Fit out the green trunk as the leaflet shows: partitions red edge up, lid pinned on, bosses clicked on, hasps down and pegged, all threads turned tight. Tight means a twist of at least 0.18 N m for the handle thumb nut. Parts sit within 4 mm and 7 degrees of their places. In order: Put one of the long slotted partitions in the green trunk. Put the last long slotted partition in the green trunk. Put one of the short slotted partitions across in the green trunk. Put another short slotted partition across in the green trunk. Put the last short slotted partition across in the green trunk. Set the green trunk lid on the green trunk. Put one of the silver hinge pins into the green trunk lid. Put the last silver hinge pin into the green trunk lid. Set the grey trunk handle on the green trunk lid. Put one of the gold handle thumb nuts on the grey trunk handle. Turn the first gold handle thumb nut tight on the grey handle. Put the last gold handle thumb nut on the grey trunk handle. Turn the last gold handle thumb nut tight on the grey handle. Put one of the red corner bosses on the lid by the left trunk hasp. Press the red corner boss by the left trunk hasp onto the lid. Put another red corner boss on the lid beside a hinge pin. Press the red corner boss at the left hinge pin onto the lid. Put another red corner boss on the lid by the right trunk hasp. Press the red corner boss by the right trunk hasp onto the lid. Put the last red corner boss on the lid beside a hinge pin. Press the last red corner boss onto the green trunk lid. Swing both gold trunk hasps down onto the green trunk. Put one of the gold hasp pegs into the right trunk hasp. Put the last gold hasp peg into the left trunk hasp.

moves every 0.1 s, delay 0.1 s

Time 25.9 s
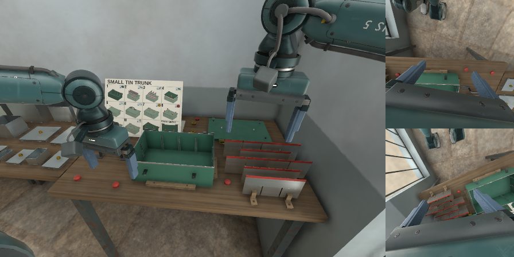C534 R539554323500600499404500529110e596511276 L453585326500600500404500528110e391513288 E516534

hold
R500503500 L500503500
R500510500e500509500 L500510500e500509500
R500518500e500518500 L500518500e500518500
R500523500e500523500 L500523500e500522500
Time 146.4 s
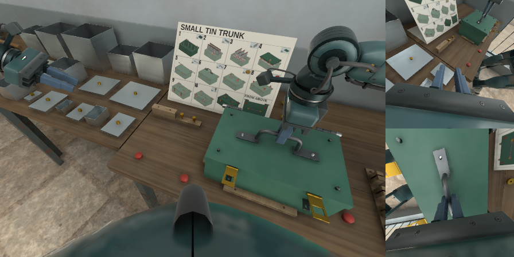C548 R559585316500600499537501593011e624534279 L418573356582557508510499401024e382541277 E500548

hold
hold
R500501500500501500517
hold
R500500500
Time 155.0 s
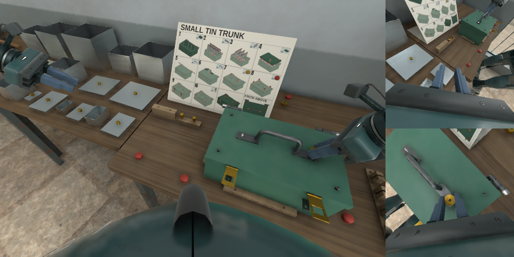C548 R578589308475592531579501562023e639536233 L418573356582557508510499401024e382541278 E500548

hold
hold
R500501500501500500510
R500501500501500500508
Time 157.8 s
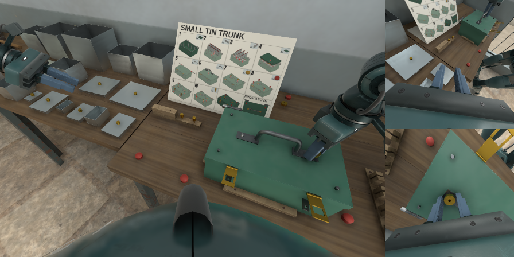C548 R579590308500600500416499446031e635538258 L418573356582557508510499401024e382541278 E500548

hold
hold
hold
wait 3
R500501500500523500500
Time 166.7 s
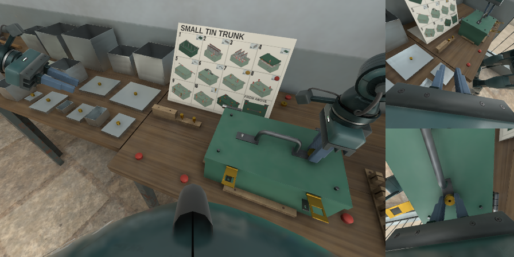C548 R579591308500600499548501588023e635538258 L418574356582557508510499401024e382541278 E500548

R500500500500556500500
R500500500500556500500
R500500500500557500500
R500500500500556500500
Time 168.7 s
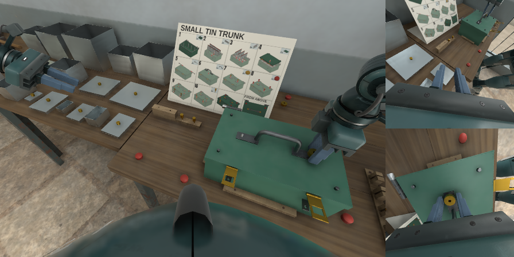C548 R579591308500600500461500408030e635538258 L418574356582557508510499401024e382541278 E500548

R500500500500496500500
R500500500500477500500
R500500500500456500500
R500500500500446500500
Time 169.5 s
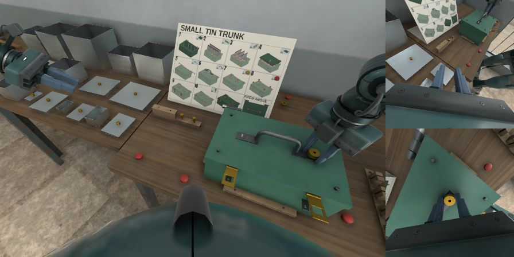C548 R579591308500600499554500416029e635538258 L418574356582557508510499401024e382541278 E500548

R500501500500444500500
R500500500500444500500
R500500500500444500500
R500500500500444500500e500498501
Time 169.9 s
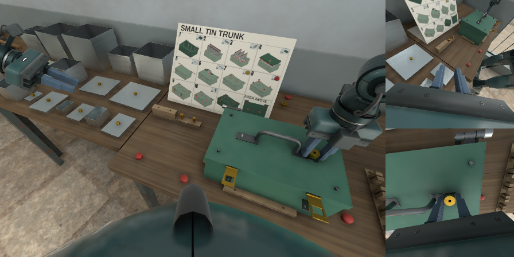C548 R579591308500600499599500485029e635538258 L418574356582557508510499401024e382541278 E500548

R500500500500444500500
R500500500500445500500
R500500500500445500500
R500500500500444500500
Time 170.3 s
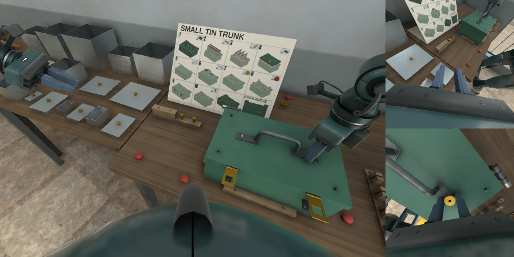C548 R579592308500600499577501564029e635538258 L418574356582557508510499401024e382541278 E500548

R500500500500443500500
R500500500500445500500e501497500
R500500500500444500500
R500500500500444500500
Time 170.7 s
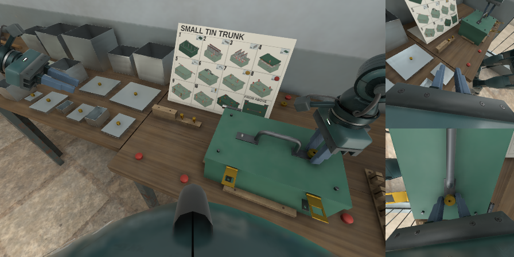C548 R579592308500600499503501600029e635538259 L418574356582557508510499401024e382541278 E500548

R501500500500444500500
R501500500500445500500
R500500500500445500500
R500500500500444500500
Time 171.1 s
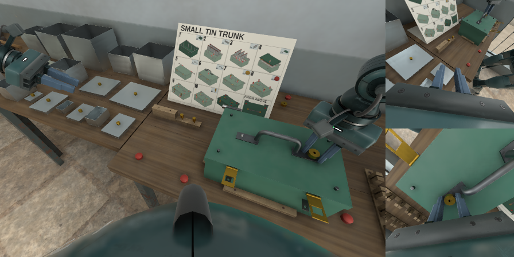C548 R579591308500600499427501569029e635538258 L418574356582557508510499401024e382541278 E500548

R500500500500444500500e501498500
R500500500500445500500
R500499500500448500471
R500500500500467500500
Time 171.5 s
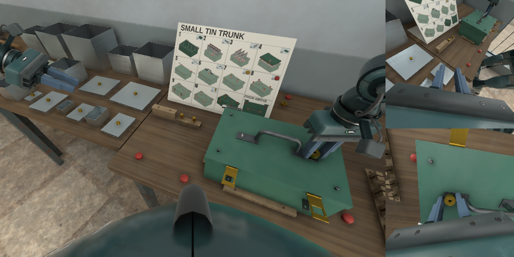C548 R579591308500600500400500491029e635538258 L418573356582557508510499401024e382541278 E500548

hold
hold
R500500500500504500500
R500501500500523500500
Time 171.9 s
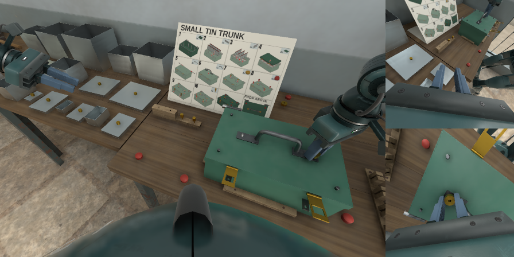C548 R579591308500600500407500463023e635538258 L418573356582557508510499401024e382541278 E500548

R500501500500544500500
R500501500499554500500e500498502
R500501500499557500500
R500501500500556500500
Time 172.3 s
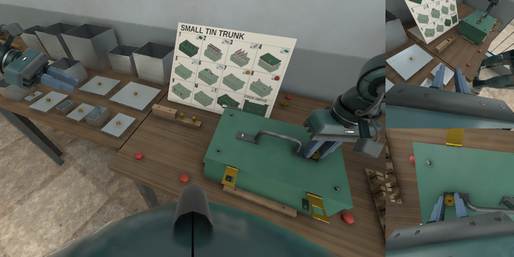C548 R579591308500600500400500506023e635538258 L418573356582557508510499401024e382541278 E500548

R500501500500555500500
R500501500500556500500
R500501500500557500500
R500501500500555500500e500498501
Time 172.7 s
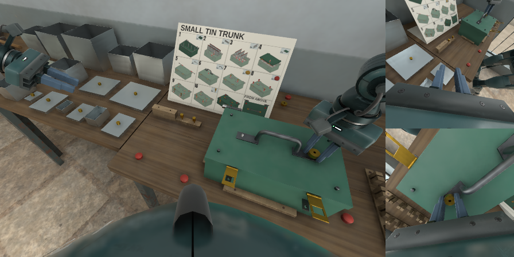C548 R579591308500600499448501585023e635538258 L418574356582557508510499401024e382541278 E500548

R500501500500555500500
R500501500500556500500
R500501500500556500500
R500501500500556500500
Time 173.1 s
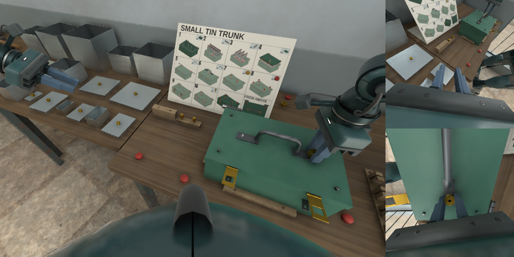C548 R579591308500600499529501596023e635538258 L418574356582557508510499401024e382541278 E500548

R500501500500557500500
R500501500500556500500e501498501
R500501500500555500500
R500501500500555500500
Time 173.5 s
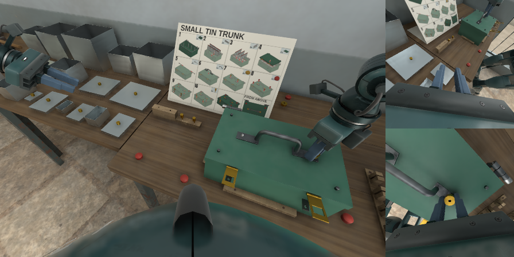C548 R579591308500600499591500541023e635538258 L418573356582557508510499401024e382541278 E500548

R500501500500556500500
R500501500500556500500
R500501500500555500500e501497501
R500501500500556500500
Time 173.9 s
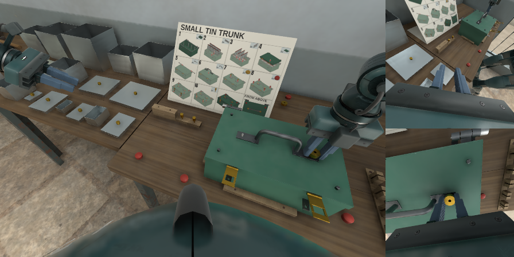C548 R579591308500600499592500460023e635538258 L418573356582557508510499401024e382541278 E500548

R500501500500556500500
R500501500500556500500
R500501500500556500500
R500501500500556500500
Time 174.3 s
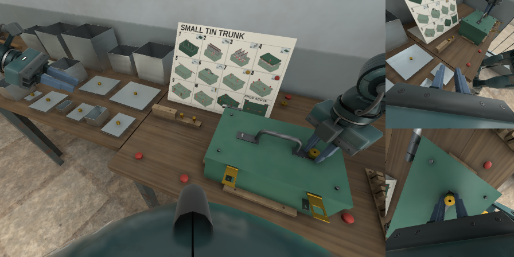C548 R579591308500600499530499405023e635537258 L418573356582557508510499401024e382541278 E500548

R500501500500552500500
R500501500500532500500
R500501500500511500500
hold
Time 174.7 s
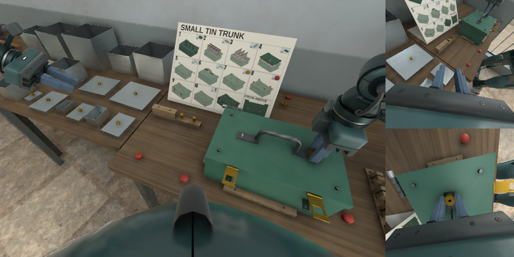C548 R579591308500600499462499407023e635538258 L418573356582557508510499401024e382541278 E500548

hold
R500500500500500500510
R500500500500500500506
hold
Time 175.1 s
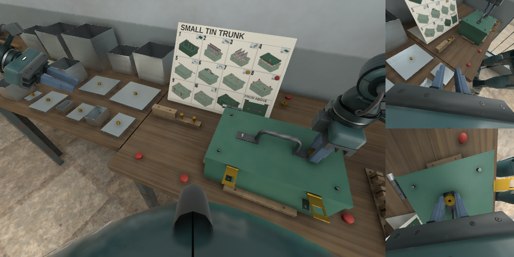C548 R579591308500600499461499408023e635538258 L418573356582557508510499401024e382541278 E500548

hold
R500500500500487500500
R500500500500465500500e501497500
R500500500500449500500
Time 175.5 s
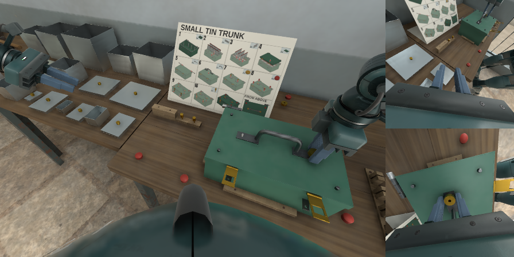C548 R579591308500600499463499407029e635538258 L418573356582557508510499401024e382541278 E500548

R500500500500445501500
R500501500500444500500
R500500500500444500500
R499500500500444500500
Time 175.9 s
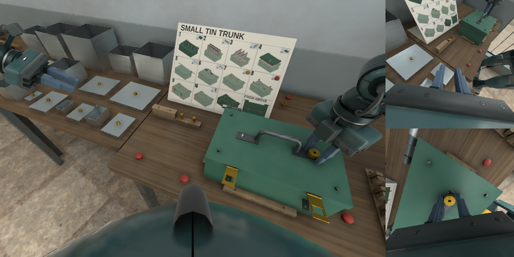C548 R579591308499600499545499411029e635538258 L418574356582557508510499401024e382541278 E500548

R500500500500444500500e500498501
R500500500500443500500
R500500500500444500500
R500500500500445500500
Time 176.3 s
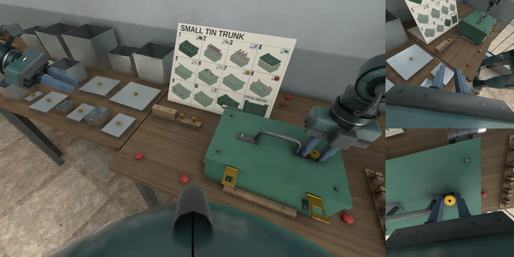C548 R579592308500600498597500475029e635538258 L418574356582557508510499401024e382541278 E500548

R500500500500445501500
R500500500500444501500
R500500500500444500500e500497500 Le499500500
R500500500500444500500
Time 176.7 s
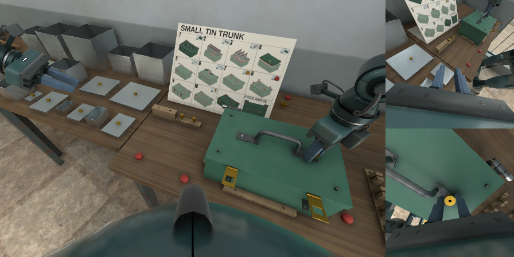C548 R579592308500600498583501555029e635539258 L418574356582557508510499401024e382541278 E500548

R500499500500444500500
R501500500500445500500
R500501500500444500500
R500500500500444500500
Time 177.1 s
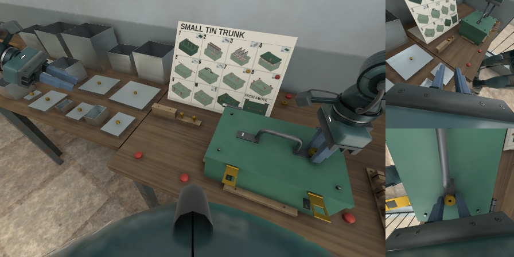C548 R579590308500600499524501597029e635537259 L418572356582557508510499401024e382540278 E500548

R500500500500444501500e501497499
R500500500500444501500
R500500500500444500500
R500500500500444500500
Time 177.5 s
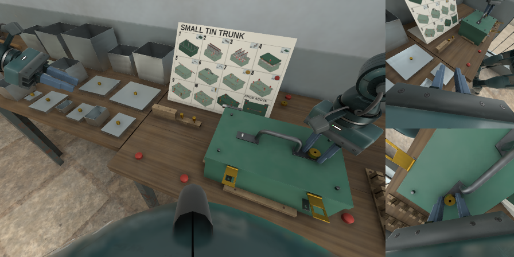C548 R579591308500600499435501576029e635537258 L418573356582557508510499401024e382540278 E500548

R500500500500444500500
R500500500500444500500
R500500500500444500500
R500500500500457500471
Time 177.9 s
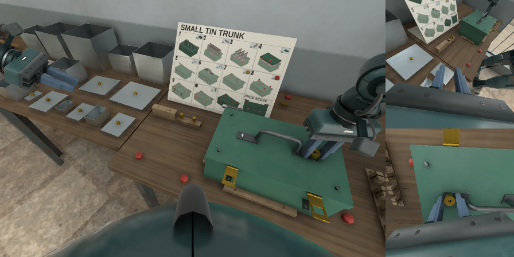C548 R579591307500600499401500512029e635538258 L418573356582557508510499401024e382540278 E500548

R500500500500479500500
hold
R500500500
hold
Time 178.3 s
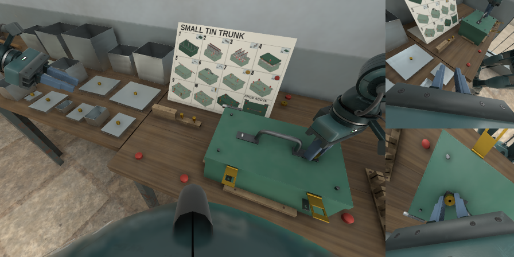C548 R579591308500600499407500462023e635538258 L418573356582557508510499401024e382540278 E500548

hold
R500500500500513500500
R500500500500535500500e501497500
R500500500500550500500
R500500500500555500500
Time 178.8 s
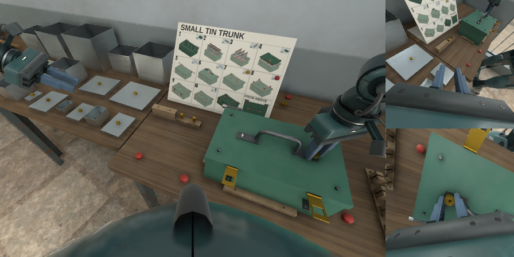C548 R579591308500600499401500487023e635538258 L418573356582557508510499401024e382540278 E500548

R500500500500556500500
R500500500500556500500
R500500500500556500500e500498501
R500500500500555500500
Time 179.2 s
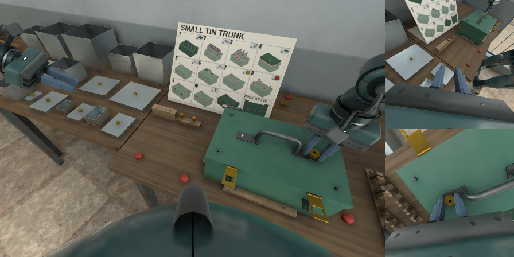C548 R579591308500600499424501565023e635538258 L418573356582557508510499401024e382540278 E500548

R500500500500556500500
R500500500500556500500
R500500500500556500500
R500500500500555500500
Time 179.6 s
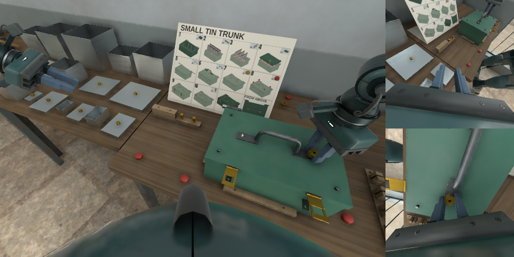C548 R579591308500600499498501600023e635538258 L418574356582557508510499401024e382540278 E500548

R500500500500556500500e500498501
R500500500500556500500
R500500500499556500500
R500500500499556500500
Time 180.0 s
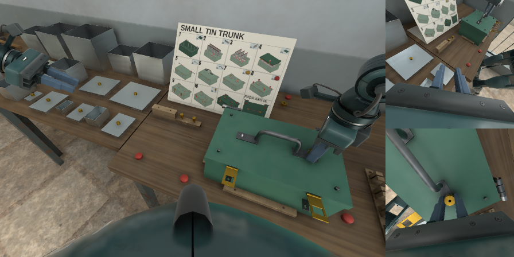C548 R579591308500600499573501568023e635538258 L418574356582557508510499401024e382540278 E500548

R500500500500556500500
R500500500500556500500e501498500
R500500500500556500500
R500500500500556500500
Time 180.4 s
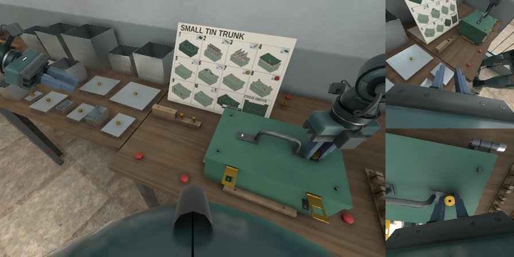C548 R579591308500600499599500490023e635538258 L418573356582557508510499401024e382540278 E500548

R500500500500556500500
R500500500500555500500
R500500500500555500500e501498500
R500500500500556500500
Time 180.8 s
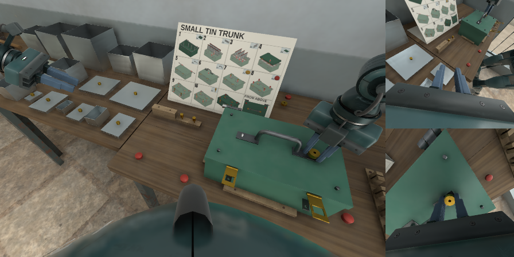C548 R579591308499600499559500419023e635538258 L418573356582557508510499401024e382540278 E500548

R500500500500556500500
R500500500500556500500
R500500500500543500500
R500500500500521500500
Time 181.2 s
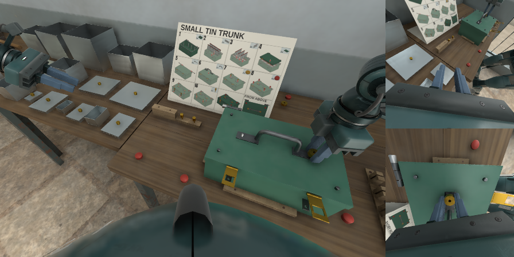C548 R579591308500600499478499402023e635538258 L418573356582557508510499401024e382540278 E500548

hold
hold
R500500500500500500510
R500500500500500500506
